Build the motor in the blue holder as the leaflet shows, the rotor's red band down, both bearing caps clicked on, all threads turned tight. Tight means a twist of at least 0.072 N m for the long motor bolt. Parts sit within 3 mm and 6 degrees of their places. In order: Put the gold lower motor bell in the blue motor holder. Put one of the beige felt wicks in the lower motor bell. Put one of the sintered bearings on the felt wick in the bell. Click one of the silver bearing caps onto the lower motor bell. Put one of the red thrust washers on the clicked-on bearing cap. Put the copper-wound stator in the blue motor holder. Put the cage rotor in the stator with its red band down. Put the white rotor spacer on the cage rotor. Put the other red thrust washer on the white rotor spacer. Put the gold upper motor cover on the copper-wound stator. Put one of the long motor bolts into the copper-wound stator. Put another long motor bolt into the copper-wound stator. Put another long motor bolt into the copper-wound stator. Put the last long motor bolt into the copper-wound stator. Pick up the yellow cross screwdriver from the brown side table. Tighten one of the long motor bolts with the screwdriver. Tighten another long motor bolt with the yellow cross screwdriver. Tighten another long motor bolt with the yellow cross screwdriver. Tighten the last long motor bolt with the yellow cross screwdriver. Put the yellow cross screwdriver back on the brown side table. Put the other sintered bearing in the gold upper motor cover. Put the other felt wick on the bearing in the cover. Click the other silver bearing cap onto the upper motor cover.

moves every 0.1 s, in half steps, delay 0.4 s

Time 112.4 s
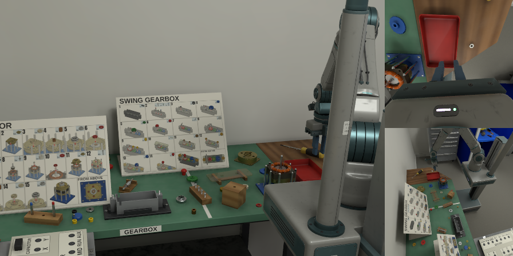C521 R624686675500600501593500536023e625557621

R510550508502498499500
R503534501
R500516500
hold
hold
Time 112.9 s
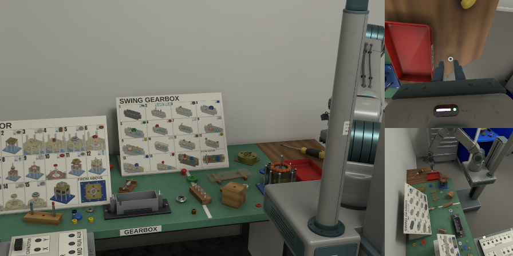C521 R637700683500600500592500539023e633571630

hold
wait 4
R503512498
R506526499
R506530499
R503526501
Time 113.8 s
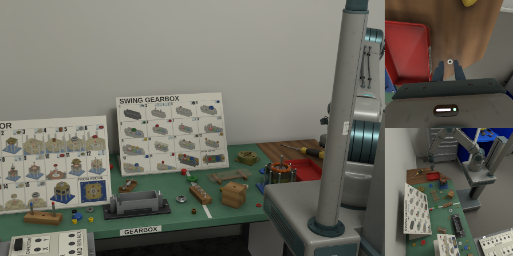C521 R637702683500600501592500540023e633572631

R502514499
R500506500
R500500500
R500500500500500500485
hold
